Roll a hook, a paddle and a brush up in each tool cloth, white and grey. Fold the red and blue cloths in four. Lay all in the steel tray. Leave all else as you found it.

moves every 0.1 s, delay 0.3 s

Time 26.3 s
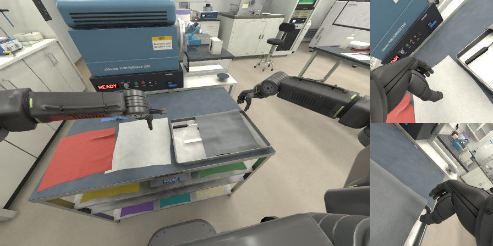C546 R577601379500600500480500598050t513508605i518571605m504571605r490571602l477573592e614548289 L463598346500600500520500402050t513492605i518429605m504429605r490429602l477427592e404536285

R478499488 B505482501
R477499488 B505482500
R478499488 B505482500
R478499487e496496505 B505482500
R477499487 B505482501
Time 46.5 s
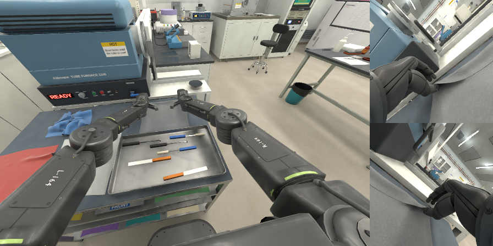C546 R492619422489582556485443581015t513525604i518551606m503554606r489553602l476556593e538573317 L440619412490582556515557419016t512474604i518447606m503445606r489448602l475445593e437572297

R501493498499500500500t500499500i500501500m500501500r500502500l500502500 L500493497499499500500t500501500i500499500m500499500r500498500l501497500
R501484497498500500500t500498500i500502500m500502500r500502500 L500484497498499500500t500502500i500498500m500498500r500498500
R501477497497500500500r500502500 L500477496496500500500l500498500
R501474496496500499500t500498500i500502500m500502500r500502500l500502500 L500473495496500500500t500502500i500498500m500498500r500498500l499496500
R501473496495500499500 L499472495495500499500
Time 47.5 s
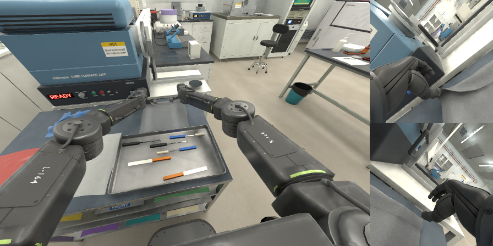C546 R492610421490585551484448584035t512515604i518563605m503563605r489563602l476565592e542567319 L440610411490585551516552416035t512484604i518437605m503437605r490436602l477433592e433565298

R518479444484499497500 L502479441485501497500
R518479444484499497500t500499500i500501500m500501500r500501500l500501500e543470494 L502479441484501497500t500501500i500499500m500499500e462467479
R518479444484499497500e538471492 L502479442484500497500e467468478
R518479445484500497500t500499500i500501500m500501500r500501500l500502500e534472491 L502479442484500497500t500502500i500499500m500499500r500499500l500499500e472469478
R518479445484500497500i500501500e531475490 L502479442484500497500e474472477
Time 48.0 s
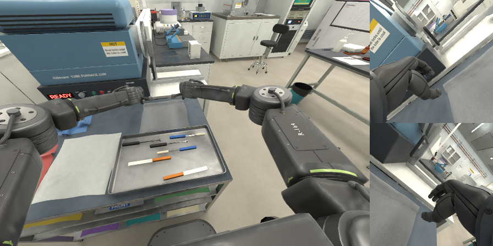C546 R497602407493592539484460590037t512515604i518564605m503564605r489565602l476566592e561555320 L441602396493592539518539410037t512485604i518436605m503436605r490435602l477433592e414551293

R517480448485500497500 L502480445484501497500e477476478
R512485461488499497500 L502485458488501498500e485482484
Le492490491
R503497489496500499500
hold
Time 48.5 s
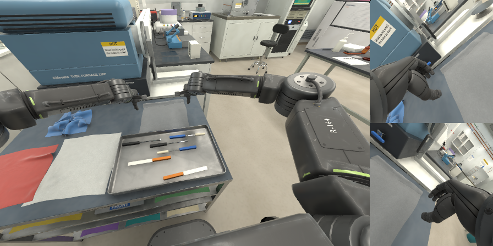C546 R504594384496598519482481597039t512514604i518565605m503565605r489566602l476568592e575545317 L441594372497598518519519404040t512487604i518435605m503435605r490434602l477432592e402539284

hold
hold
hold
hold
hold
L501499500
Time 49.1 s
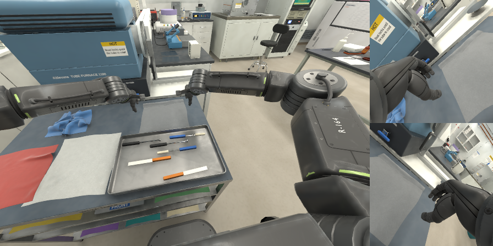C546 R506593380497599514482486597039t512514604i518565605m503565605r489566602l476568592e578542316 L442593368497599514518514403040t512487604i518435605m503435605r490434602l477432592e399536281

R500499499
hold
L500499499
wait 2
R496506486499500500500t500501500i500499500m500499500r500499500l501498500 L500505486498500500500t501496500i499501500m500501500r500501500l500501500
R492513473497501499500t500502500i500498500m500498500r500498500 L501512473497500499500t501493500i499503500r500502500l500502500
R489519461496501499500t501505500i500497500m500499500l500498500 L501518462496500499500t501498500i500501500
R487521456495501499500t500502500m500498500r500498500 L501521458495500499500t500495499i500503500m500502500r500503500l500503500
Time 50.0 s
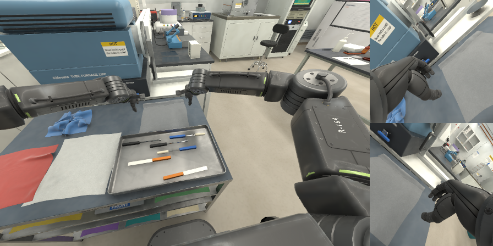C546 R506593380497599514482486597039t512514604i518565605m503565605r489566602l476568592e578542316 L442593368497599514518514403040t512487604i518435605m503435605r490434602l477432592e400536281

R487522454495501499500t500503500i500498500l500498500 L501522457495500499500t500499500i501500500m500501500
R487522454494501499500t500505499i500496499m500497499r500498500l500497500e494505503 L501523457494500499500t500495500i500502500m500501500r500502500l500503500e487504487
R487522454494501499500t500501500i500499500m500499500r500498500e493504503 L501523456494500499500t500501500m500502500
R487522454494501499500t500504500i500497500m500499500r500497500l500497500e487498504 L501523456494500499500t500499500m500501500r500502500l500502500
R487522454494501499500t500499500i500499500m500499500e485491504 L501522456494500499500t500495499i500503500m500502500
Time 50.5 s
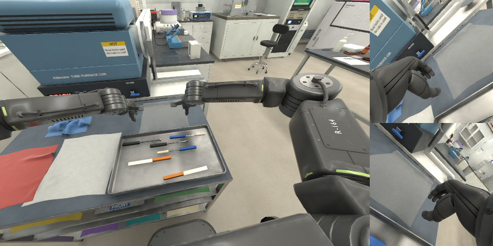C546 R501600366499600509483491598032t512518604i518562605m503563605r489563602l477565592e578545316 L442600355499600509518509402031t513481604i518438605m503437605r490438602l477436592e394538277

R487521456495501499500t500502500l500499500e481485504 L501521458495500499500t500501500i500499500m500500501
R491515467t500498500m500498500e484487503 L501515469496500499500t500497500i500502500m500502500
R495509480t500499500 L500509481t500503501i500501500m500502500
Li500501500
R500501497499501500500
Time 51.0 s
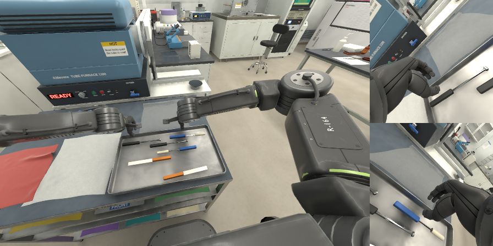C546 R496608349500600502484498599027t513520604i518559605m503561605r489560602l477562592e574543317 L442608339500600502518502402027t513479604i518440605m503438606r490440602l477438592e389540272

hold
hold
R501505499 L501505499
R501511499 L503511499
R501517498 L504516499500501500500
